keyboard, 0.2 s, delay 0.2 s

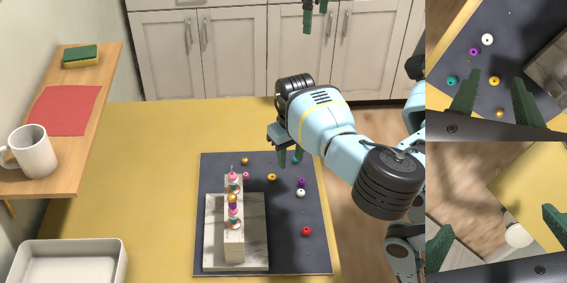R 235 677 1184, 0 100 0, -50 0 -87, 110. L 129 841 812, -1 100 1, -89 -1 -46, 39. Camera 974, -5 69 73, 100 7 0

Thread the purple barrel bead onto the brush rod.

L> d12 f29 w6 e3 x3
